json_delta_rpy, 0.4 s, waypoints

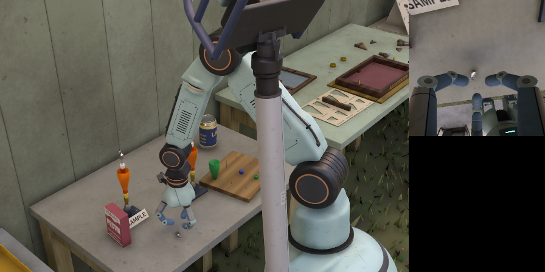R 345 146 46, 0 0 -100, -56 -83 0, 33, tips 0 -25 133, 21 12 133, -21 12 132. Base. Camera -665 917 1119, 65 -56 -52, -66 -75 -2

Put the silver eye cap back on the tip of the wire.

{"arm": {"position": {"x": -6.4, "y": 7.2, "z": -13.1}, "rotation": {"roll": 0.1, "pitch": -0.3, "yaw": -2.1}, "thumb": {"thumb_x": 0.0, "thumb_y": 0.2, "thumb_z": -0.3}, "index": {"index_x": -0.4, "index_y": -0.1, "index_z": -0.2}, "middle": {"middle_x": 0.4, "middle_y": 0.0, "middle_z": -0.1}}, "base": {"forward": -0.1, "left": 0.0, "turn_left": 0.0}}
